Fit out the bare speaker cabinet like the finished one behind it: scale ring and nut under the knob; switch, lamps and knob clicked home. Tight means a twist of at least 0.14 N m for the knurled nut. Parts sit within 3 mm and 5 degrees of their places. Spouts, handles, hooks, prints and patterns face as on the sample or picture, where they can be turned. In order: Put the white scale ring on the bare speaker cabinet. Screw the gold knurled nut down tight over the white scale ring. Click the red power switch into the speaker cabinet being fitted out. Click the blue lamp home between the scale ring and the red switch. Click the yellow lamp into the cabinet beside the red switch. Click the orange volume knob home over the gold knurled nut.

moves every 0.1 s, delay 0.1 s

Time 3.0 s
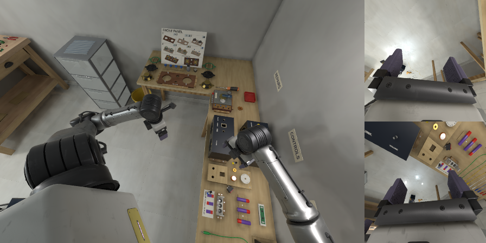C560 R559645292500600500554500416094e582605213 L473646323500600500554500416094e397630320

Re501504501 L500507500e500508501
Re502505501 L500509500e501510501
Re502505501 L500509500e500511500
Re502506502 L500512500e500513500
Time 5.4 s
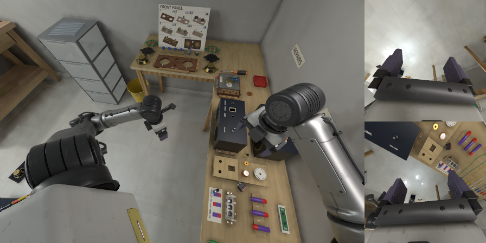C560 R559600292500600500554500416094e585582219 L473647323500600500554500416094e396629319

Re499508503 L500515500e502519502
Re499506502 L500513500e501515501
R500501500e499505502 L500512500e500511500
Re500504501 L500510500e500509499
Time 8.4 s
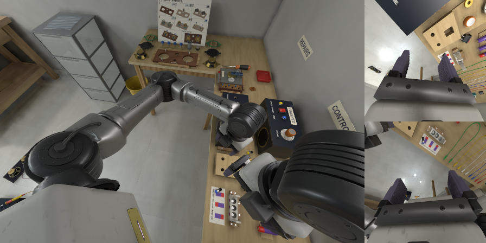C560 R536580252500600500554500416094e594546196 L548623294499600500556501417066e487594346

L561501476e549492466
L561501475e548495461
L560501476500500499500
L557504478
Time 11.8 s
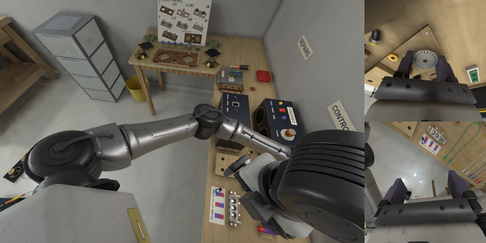C560 R536580252500600500554500416094e594546196 L595658276500600500557500418053e521603309

L500500500500500500490
L500498500500500500490
L499496500
L498489503
L495479509
L490469517
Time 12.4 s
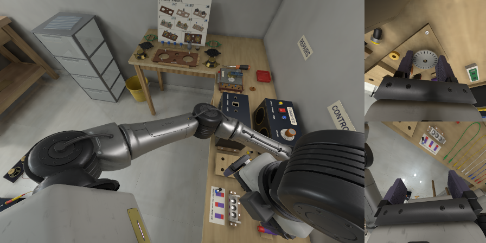C560 R536580252500600500554500416094e594546196 L595656276500600500557500418053e521602310

L485461525
L483456529
L482452531e484476531
L481453532e481475531
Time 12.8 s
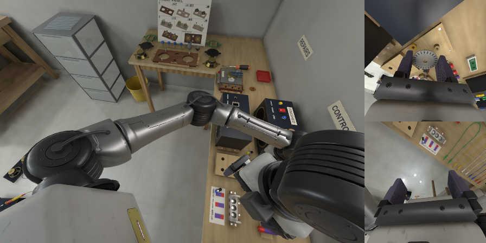C560 R536580252500600500554500416094e594546196 L590643284500600500557500418053e516596321

L480455533e480476529
L478463536
L475473541
L472486545
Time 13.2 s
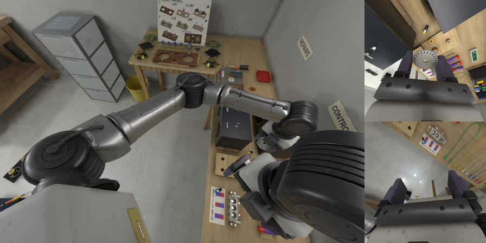C560 R536580252500600500554500416094e594547196 L581623299500600500557500418053e508587334

L471495548
L474501543
L480504533500500500500
L488505520
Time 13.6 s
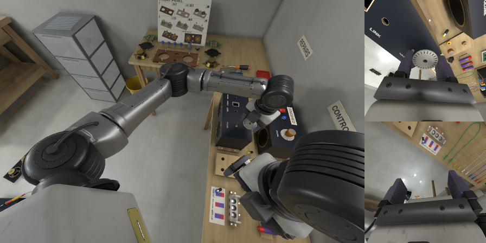C560 R536580252500600500554500416094e594547196 L570619318500600499557499418053e493585345

L495505509
L499504502
hold
hold
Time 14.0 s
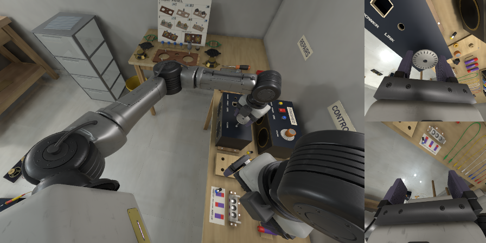C560 R536580252500600500554500416094e594547196 L566621323500600500557500418053e489586347

hold
L497502497
L494506494
L491511493e494502503
L491514494
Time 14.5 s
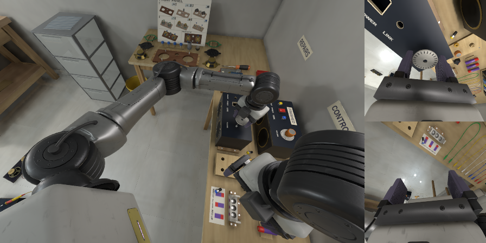C560 R536580252500600500554500416094e594546196 L565622322500600500557500418053e488587347

L494514496
L498514498
L500514500
L501513500
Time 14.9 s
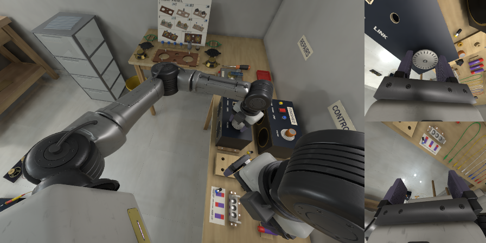C560 R536580252500600500554500416094e594546196 L563628320500600500557499418053e486589348

L500509500
L500505500
hold
hold
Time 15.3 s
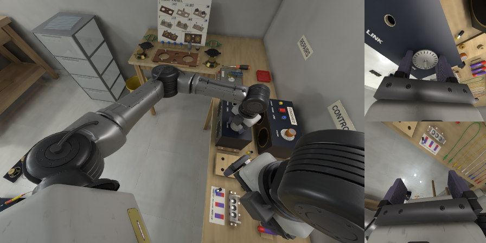C560 R536580252500600500554500416094e594546196 L563632320500600500557500418053e486591348

hold
L500500500500500500510
hold
hold
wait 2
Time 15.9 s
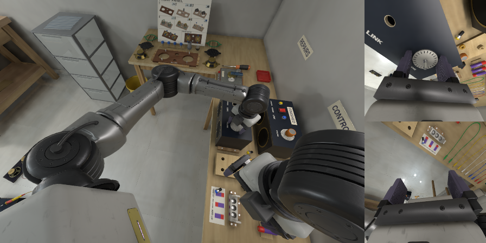C560 R536580252500600500554500416094e594546196 L563632321500600500557500418056e486591348

hold
L500498500
L500495500
L501487499
L501477499500499500500
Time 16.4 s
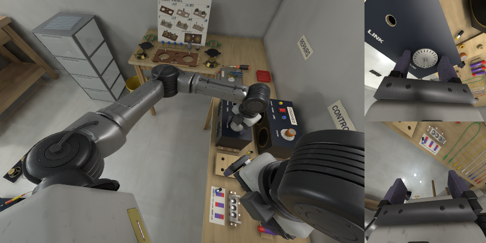C560 R536580252500600500554500416094e594546196 L563630321500600500557500418063e486591348

L505472492500497500500
L511474482500493500500
L520482467500490500500
L529491454500487500500
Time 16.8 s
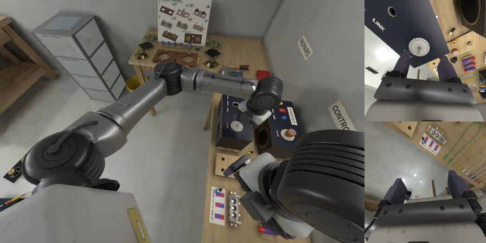C560 R536580253500600500554500416094e594546196 L565621317500600500561500421063e490587346

L533499447500486500500e544499469
L532504447500486500500e541500467
L526515456500487500500
L518532470500487500500
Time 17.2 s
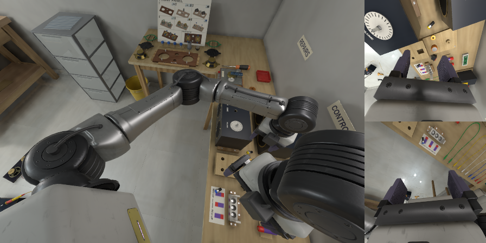C560 R536580252500600500554500416094e594546196 L579620294500600500577500436063e506586335

L509548485500487500500
L503558495500486500500
L500558499500488499500
L500551500500492499500e495524494
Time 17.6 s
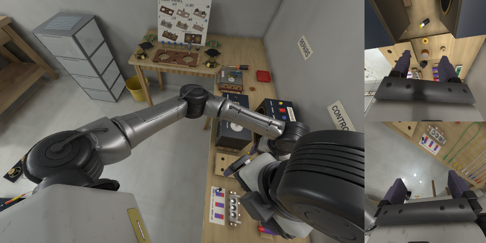C560 R536580252500600500554500416094e594546196 L583640289499600500588500452063e511596327

L500537500500496500500
L500521501500498500500
L500509501
L500503501
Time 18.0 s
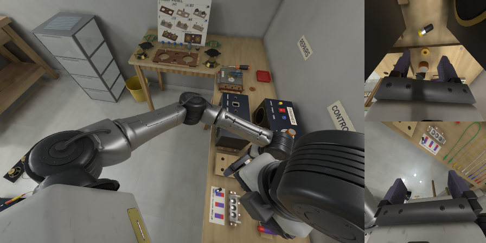C560 R536580252500600500554500416094e594547196 L583654288500600500590500457063e510604325

hold
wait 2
L500500500500500500470
hold
hold
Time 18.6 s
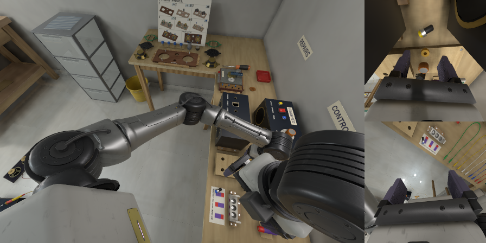C560 R536580252500600500554500416094e594547196 L583654289500600500590500457063e509604325

hold
hold
hold
hold
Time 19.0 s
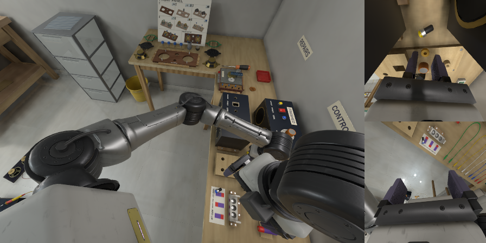C560 R536580252500600500554500416094e594547196 L583654288500600500590500457033e509604325

hold
L500501500
L500503500
L500509500
L500515500
L500517500
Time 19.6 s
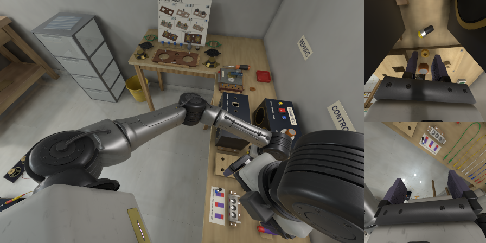C560 R536580252500600500554500416094e594547196 L583656288500600500590500457033e509605324

L500512499
L500506499
L500502500
hold
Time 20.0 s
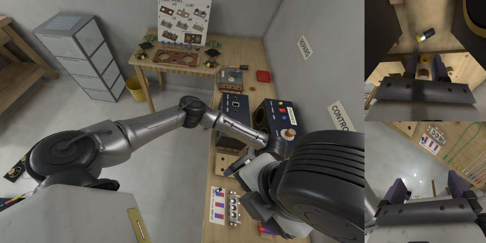C560 R536580252500600500554500416094e594547196 L583661288500600500590500457033e509608323

hold
L500500500501501500467
hold
L500500500500500500500
hold
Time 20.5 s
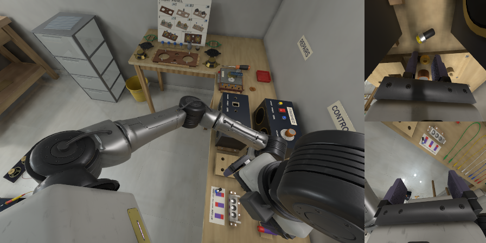C560 R536580252500600500554500416094e594547196 L583661288500600501590500456033e509608323

hold
hold
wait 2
L500498500
L500494500
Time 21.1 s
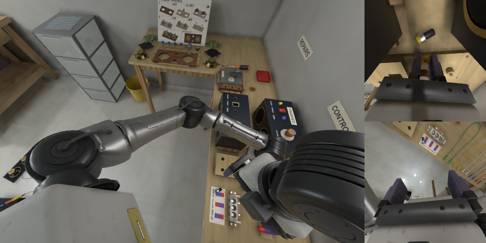C560 R536580252500600500554500416094e594547196 L583661288500600500590500457019e509608323

L499485502500498500500
L497472505500495500500
L495458508500487500500e497481514
L494446511500476500500e496477516
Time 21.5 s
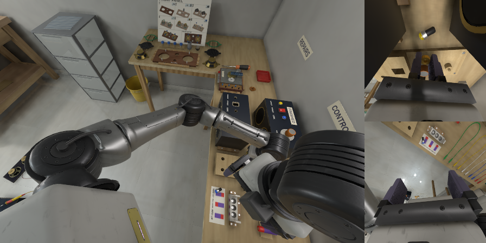C560 R536580252500600500554500416094e594547196 L582655289500600500592500460019e509605325

L492439514500468500500e496475516
L491439515500465500500e495476515
L487447520500464500500e490479517
L481460530500463500500e481476524
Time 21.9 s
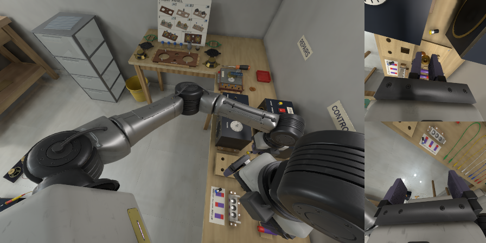C560 R536580252500600500554500416094e594547196 L579631295501600500600499500019e507595332

L475477541500463501500e471480529
L469490550500465501500
L470499548499471500500
L475503538500481500500
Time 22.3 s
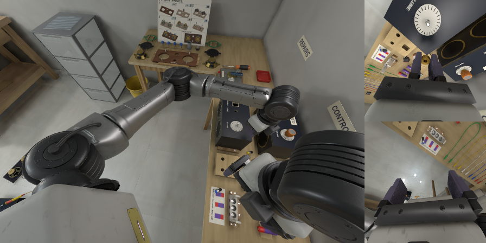C560 R536580252500600500554500416094e594547196 L569619310500600501587500550019e496588342

L484505525500491500500
L493505512500497500500
L498504504
hold
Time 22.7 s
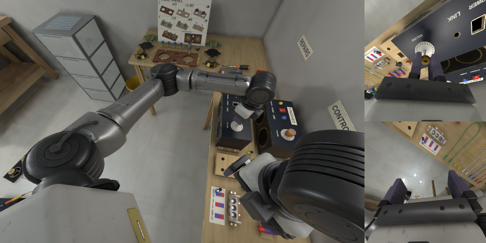C560 R536580252500600500554500416094e594546196 L562621322500600500576500565019e486590348

hold
hold
L502502498500498500500
L503505496500495500500
L503509496500493500500
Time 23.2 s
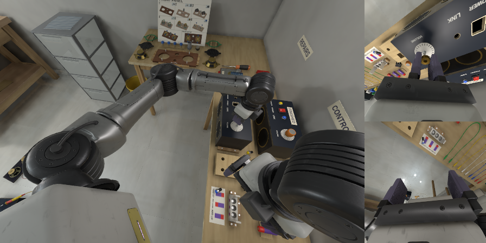C560 R536580252500600500554500416094e594546196 L562621322500600500576500565019e486590348

L503511496500493500500
L502512498500492500500
L501512499500492500500
L500512500500492500500
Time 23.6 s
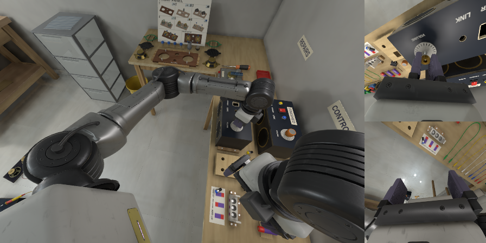C560 R536580252500600500554500416094e594546196 L563626320500600500569500573019e487592347

L500510500500492500500
L500507500500493500500
L500503500500495500500
L500503500500497500500
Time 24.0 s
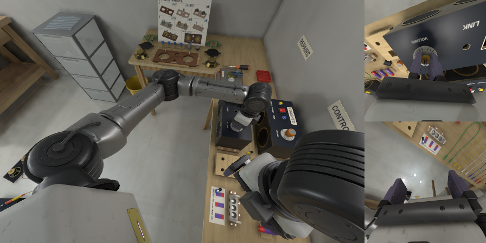C560 R536580252500600500554500416094e594546196 L563629320500600500560500580019e486595346

hold
hold
L500503500500511500500e498496502
L500503500500524500500
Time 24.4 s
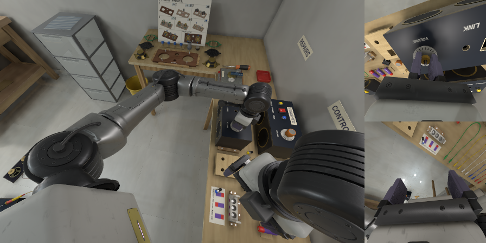C560 R536580252500600500554500416094e594546196 L563629320500600500559500581019e486595346

L500503500500539500500
L500502500500551500500
L500502500500557500500
L500502501500558500500
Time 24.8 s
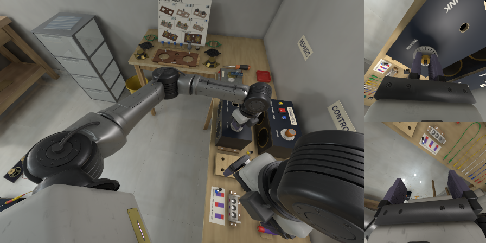C560 R536580252500600500554500416094e594547196 L563630320500600500594500534019e486593347

L500502501500558500500e500492502
L500502501500559500500
L501502501500559500500
L501502501500558500500
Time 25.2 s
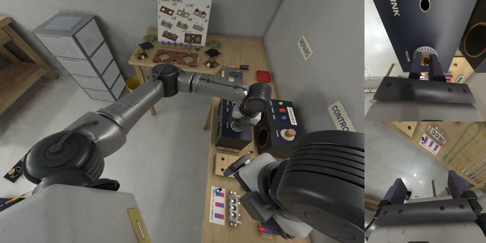C560 R536580252500600500554500416094e594547196 L563630320500600500589500454019e486590348

L501502501500558500500e501494501
L501502501500559500500
L501502501500558500500
L501502500500558500500
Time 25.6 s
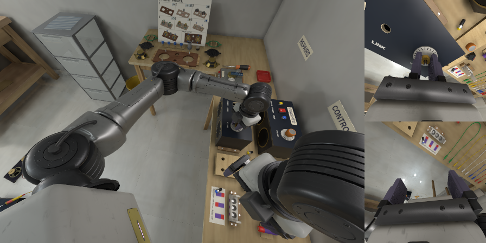C560 R536580252500600500554500416094e594547196 L563630320499600500527500404019e486588348

L502502500500559500500e501493501
L502502500500559500500
L502502500500558500500
L502502500500558500500
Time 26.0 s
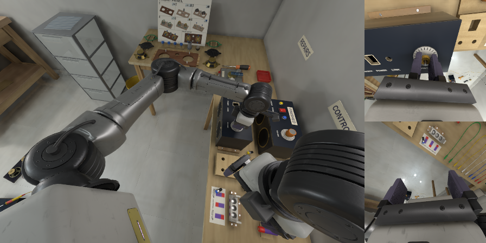C560 R536580252500600500554500416094e594546196 L563629321499600500447500415019e487585348

L501502499500559499500
L501502499500559499500e500494501
L501502499500558500500
L501502499500558500500
